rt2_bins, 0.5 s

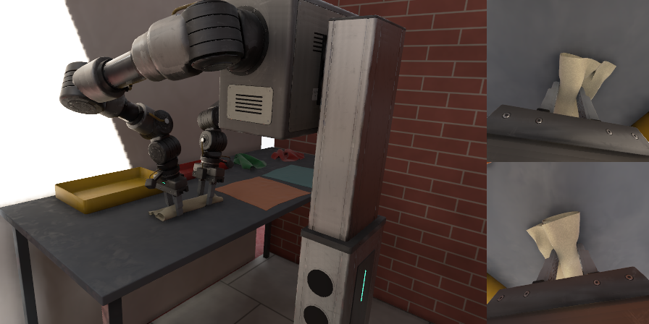R 420 -65 18, 0 18 -98, -100 0 0, 36. L 420 65 17, 0 -18 -98, 100 0 0, 33. Base. Camera -392 718 448, 62 -75 -25, -76 -64 4

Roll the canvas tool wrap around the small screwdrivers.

0 127 127 132 128 128 128 178 128 128 133 128 128 128 183 128 128 128
